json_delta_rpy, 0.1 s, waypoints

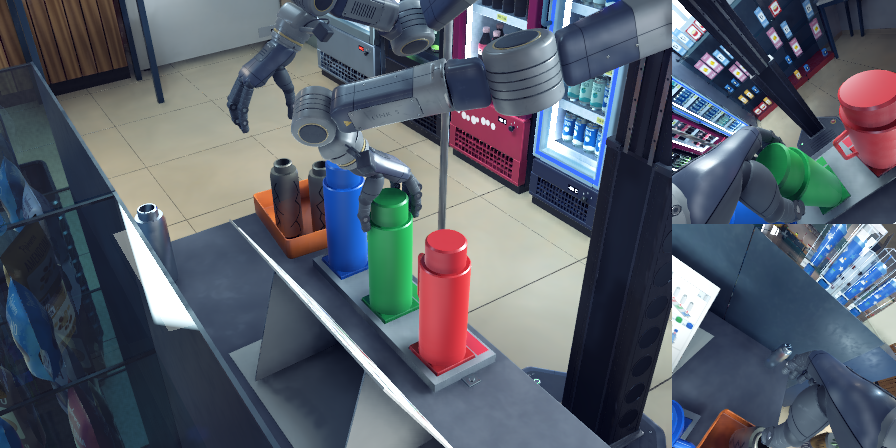R 560 -315 303, 0 0 -100, 100 -3 0, 79, tips 15 0 124, 21 94 125, 4 93 125, -12 94 122, -28 94 107. L 465 -41 206, 0 0 -100, 100 0 0, 73, tips 15 -4 124, 21 -93 125, 4 -90 125, -12 -90 122, -28 -89 109. Base. Camera 955 800 844, -35 -75 -55, -89 46 -6

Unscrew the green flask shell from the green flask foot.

{"right": {"position": {"x": 7.5, "y": -10.8, "z": 0.2}, "rotation": {"roll": -0.4, "pitch": -0.1, "yaw": 2.1}, "thumb": {"thumb_x": 0.0, "thumb_y": -0.3, "thumb_z": 0.0}, "index": {"index_x": 0.0, "index_y": -0.1, "index_z": 0.0}, "middle": {"middle_x": 0.0, "middle_y": -0.2, "middle_z": 0.0}, "ring": {"ring_x": 0.0, "ring_y": 0.2, "ring_z": 0.0}, "little": {"little_x": -0.1, "little_y": 0.7, "little_z": 0.0}}, "left": {"position": {"x": -0.1, "y": -0.4, "z": -1.1}, "rotation": {"roll": -0.1, "pitch": -0.2, "yaw": 0.0}, "grip": 0.60, "thumb": {"thumb_x": 0.5, "thumb_y": -5.8, "thumb_z": 0.6}, "index": {"index_x": 0.0, "index_y": 7.0, "index_z": 0.0}, "middle": {"middle_x": 0.0, "middle_y": 1.9, "middle_z": 0.0}, "ring": {"ring_x": 0.0, "ring_y": 5.0, "ring_z": 0.0}, "little": {"little_x": 0.0, "little_y": 4.7, "little_z": 0.2}}, "base": {"forward": 0.1, "left": 0.0, "turn_left": 0.0}}
